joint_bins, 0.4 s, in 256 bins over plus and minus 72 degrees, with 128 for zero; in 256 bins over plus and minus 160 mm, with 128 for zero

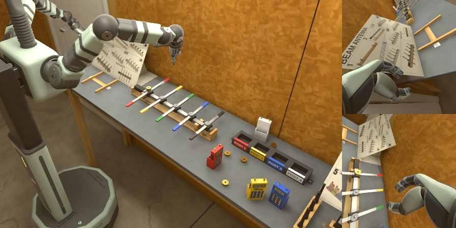R joints 156 32 -21 81 -28 -49 -52, 526 -400 315, 1 -1 -100, 76 65 0, 35, tips 12 15 104, 20 63 105, 6 63 105, -9 34 55. L joints 130 35 -14 81 -36 -39 -73, 520 362 130, 0 0 -100, -50 86 0, 35, tips 13 -16 104, 20 -63 105, 6 -64 106, -8 -34 56. Torso joints 781. Base. Camera -375 -1242 1031, 55 53 -65, 68 -73 -2

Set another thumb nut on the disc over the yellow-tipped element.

128 129 128 127 128 128 128 111 128 128 128 128 128 128 128 128 128 128 128 128 128 128 128 129 128 128 128 111 128 128 128 128 128 128 128 128 128 128 128 128 128 128 118 128
